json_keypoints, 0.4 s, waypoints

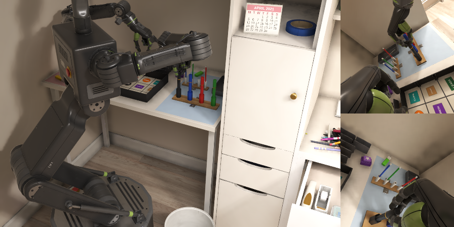R 457 15 142, -1 0 -100, 95 31 -1, 8, tips 15 34 125, 24 56 126, 6 58 125, -10 41 61, -22 40 56. L 376 221 193, 0 -1 -100, -71 70 -1, 15, tips 15 -25 124, 15 -66 125, 6 -44 74, -10 -40 66, -21 -39 60. Base. Camera -402 -1419 1006, 41 73 -55, 87 -49 0
{"right": {"points": [458.6, 15.1, 261.8, 444.0, 11.1, 141.9, 470.3, 19.7, 141.6], "thumb": [15.1, 34.2, 124.6], "index": [24.2, 56.3, 125.6], "middle": [5.7, 57.5, 125.1], "ring": [-10.1, 40.7, 61.5], "little": [-21.6, 40.1, 55.7]}, "left": {"points": [376.8, 222.5, 313.4, 363.9, 233.7, 193.3, 389.1, 208.8, 193.5], "thumb": [15.0, -24.5, 124.5], "index": [15.2, -66.2, 125.2], "middle": [6.3, -43.8, 74.0], "ring": [-9.8, -39.8, 65.8], "little": [-21.2, -38.6, 59.7]}, "base": [0.0, 0.0, 0.000]}

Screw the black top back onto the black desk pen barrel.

{"right": {"points": [457.8, 16.5, 260.6, 450.1, 22.3, 140.6, 466.1, 10.4, 140.7], "thumb": [15.9, 38.3, 123.6], "index": [23.5, 52.9, 124.4], "middle": [6.7, 56.5, 125.1], "ring": [-10.1, 40.7, 60.5], "little": [-21.2, 40.1, 55.7]}, "left": {"points": [376.7, 223.7, 313.1, 367.3, 231.3, 193.0, 385.4, 213.4, 193.2], "thumb": [15.2, -31.0, 124.3], "index": [15.3, -62.7, 125.0], "middle": [6.3, -42.8, 74.0], "ring": [-9.8, -40.8, 65.8], "little": [-21.2, -39.6, 59.7]}, "base": [0.1, 0.0, 0.000]}
